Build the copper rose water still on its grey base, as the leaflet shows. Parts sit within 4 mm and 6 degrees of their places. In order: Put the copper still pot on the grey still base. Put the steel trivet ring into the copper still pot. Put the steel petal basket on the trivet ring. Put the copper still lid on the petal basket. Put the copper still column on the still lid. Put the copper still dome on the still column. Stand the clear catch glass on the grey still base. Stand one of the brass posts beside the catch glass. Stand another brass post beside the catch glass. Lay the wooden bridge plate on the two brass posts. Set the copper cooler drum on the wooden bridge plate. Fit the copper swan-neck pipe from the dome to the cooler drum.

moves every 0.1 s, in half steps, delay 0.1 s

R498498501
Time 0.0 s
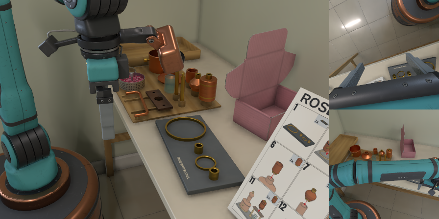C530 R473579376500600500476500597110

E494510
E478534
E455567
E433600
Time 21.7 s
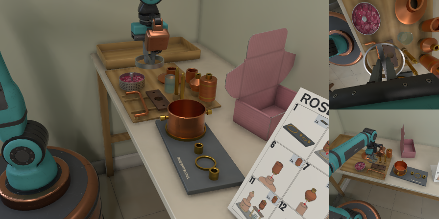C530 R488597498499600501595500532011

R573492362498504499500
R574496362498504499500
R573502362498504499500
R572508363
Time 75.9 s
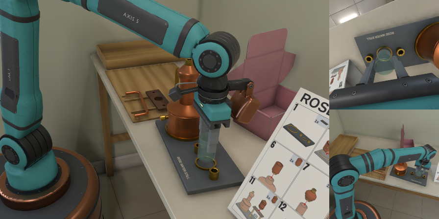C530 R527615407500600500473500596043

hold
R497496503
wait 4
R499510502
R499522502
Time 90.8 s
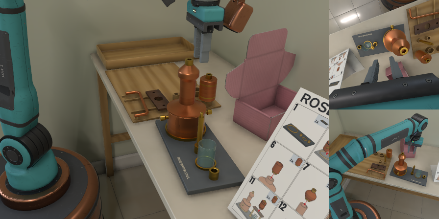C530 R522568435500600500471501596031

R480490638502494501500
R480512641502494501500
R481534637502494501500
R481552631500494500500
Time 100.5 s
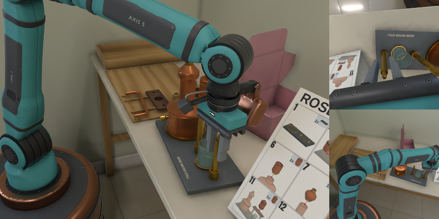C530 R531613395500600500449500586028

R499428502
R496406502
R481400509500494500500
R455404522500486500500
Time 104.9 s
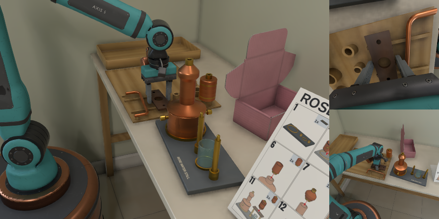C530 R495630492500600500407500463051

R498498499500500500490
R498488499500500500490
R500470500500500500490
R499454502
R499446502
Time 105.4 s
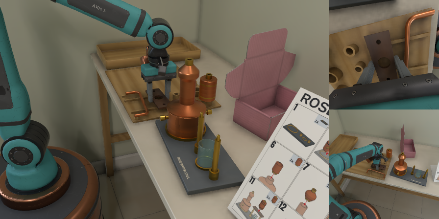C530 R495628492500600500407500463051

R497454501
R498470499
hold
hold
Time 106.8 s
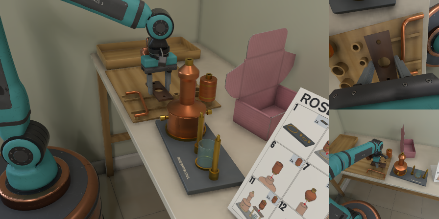C530 R495621492500600500407500463051

R447438400
R443438383498504499500
R442440372
R446442368497504501500
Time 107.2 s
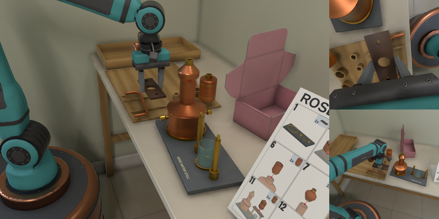C530 R488613478500600501407501464051

R451444362497504501500
R464444361
R480444358497504501500
R502446358497504501500
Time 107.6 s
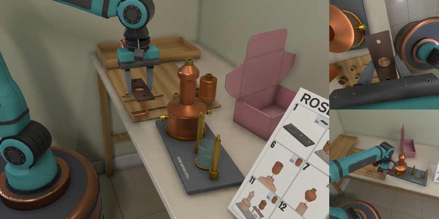C530 R482605460501600501406501466051

R524448360497506501500
R553452366
R578458377498504499500
R600464390500504500500
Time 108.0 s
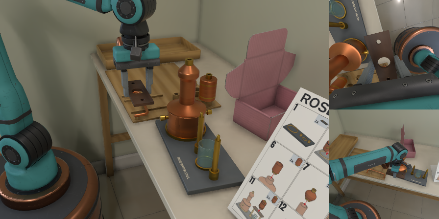C530 R483596436500600500405500468051

R613472405500504500500
R626480417500504500500
R632488426498504499500
R636498433498504499500
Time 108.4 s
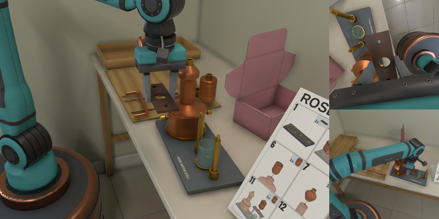C530 R498591421500600501405500470051

R633508442
R612522454
R582532468499502498500
R547528480
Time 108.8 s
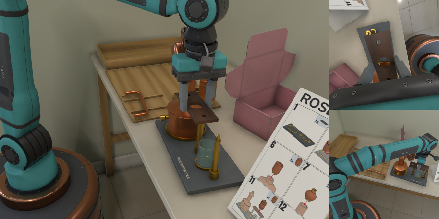C530 R521592410499600500404499472051

hold
R507504498
hold
hold
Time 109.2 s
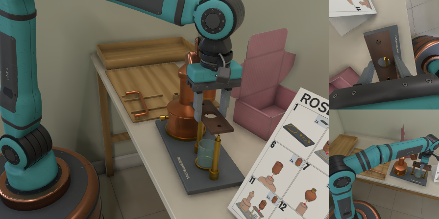C530 R527596407500600500404500473051

hold
R498510501
R498522501
R498528501
R498528501
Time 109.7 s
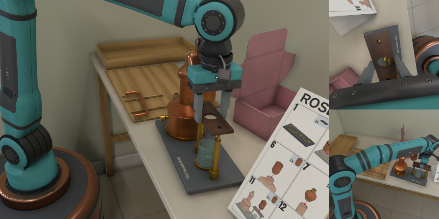C530 R528596407501600500404500473051

R498524501
R498522501
R498516501
hold
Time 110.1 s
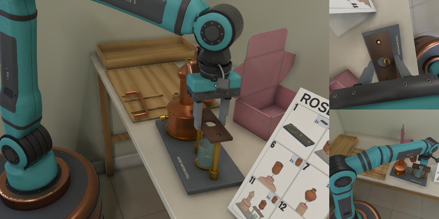C530 R528602407500600500404500473051

R498500501
hold
hold
R498498501500500500515
hold
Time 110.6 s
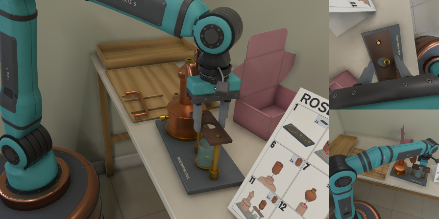C530 R527603407500600500404500473051

R498498501
hold
R498482501
R498454501
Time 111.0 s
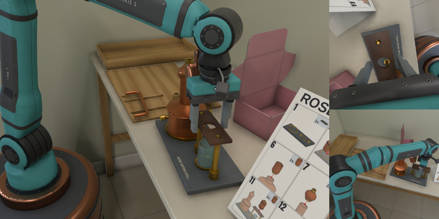C530 R527603407500600500404500473066

R500420508500504500500
R499392518500510500500
R502376538500518500500
R504374557500528500500
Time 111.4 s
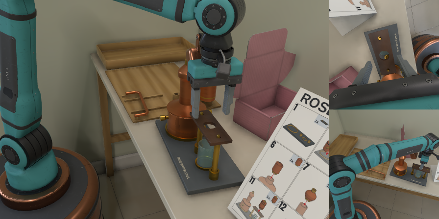C530 R528591408500600500403500476066

R506384578500536500500
R509402589500544500500
R508420596500548500508
R508434599500548500500
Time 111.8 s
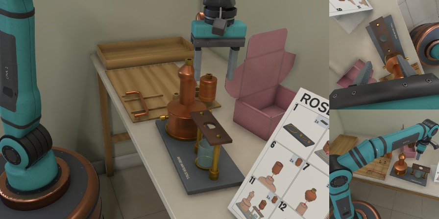C530 R529576418500600500400500492066

R508448600500548500500
R509460600500550500500
R510472600500550500500
R509480600502550498500
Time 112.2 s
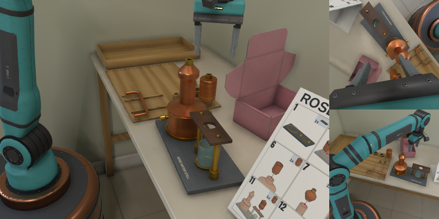C530 R531567433500600499402500518074

R508488601501550498500
R508496601502550499500
R509504600502548499500
R510512600500548500500
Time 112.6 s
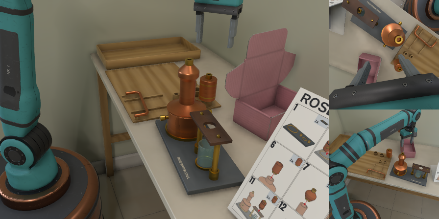C530 R533565451500600499412500548074

R508520602500548500500
R509528603500550500500
R508538602502550499500
R508550600501550499500
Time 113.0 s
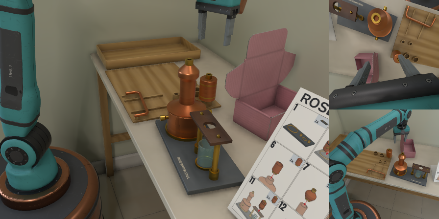C530 R534568467499600499428500569074

R508564597501548499500
R509580597501548498500
R509596589501544498500
R507610578501538498500
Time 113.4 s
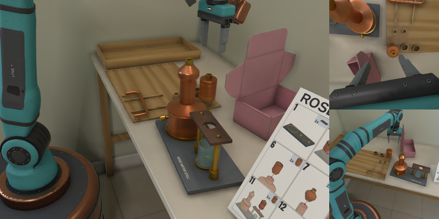C530 R536579482500600499449500586074

R503612557502528501500
R502600537502518501500
R500574520
hold
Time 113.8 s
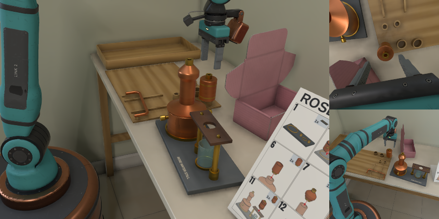C530 R537596491499600500462500593074

hold
R497502501
hold
hold
R498516499
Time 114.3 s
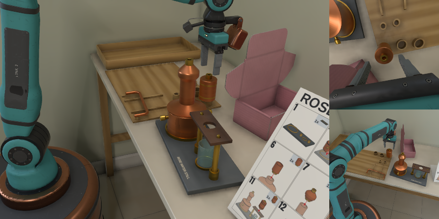C530 R537600492499600500463500593074

R498534499499500497500
R498552499
R497558501
R497556501500500500500
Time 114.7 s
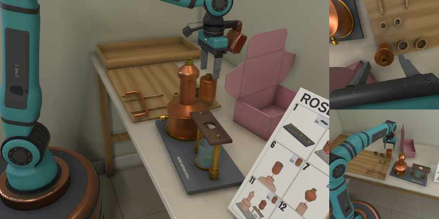C530 R537604492500600500463500593074

R497550501
R498534499
hold
R498506499
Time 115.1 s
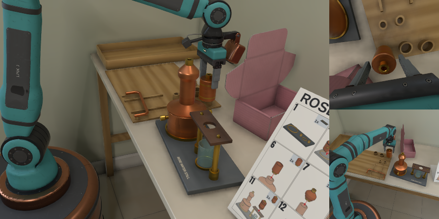C530 R537613492500600500463500593074

R497500501500500500460
R497498501500500500460
R497498501500500500460
R498498499500500500490
